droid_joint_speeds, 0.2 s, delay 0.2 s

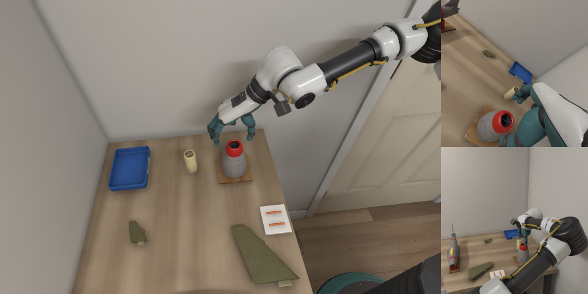R joints -3 119 103 102 -38 23, 526 -490 148, 0 0 -100, 100 -4 0, 72, tips 15 3 124, 23 91 126, 6 91 125, -10 40 66, -22 39 60. Torso joints 224. Base. Camera 607 -39 652, -7 -64 -76, -99 13 -3

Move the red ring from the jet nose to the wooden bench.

[-0.01, -0.16, 0.06, -0.24, -0.02, 0.10, 0.35, 0.000, -0.019, 0.000, 0.000, -0.011, 0.000, 0.000, -0.008, 0.000, -0.003, 0.000, 0.006, 0.002, 0.000, 0.005, 0.000, 0.000, 0.000, 0.00]
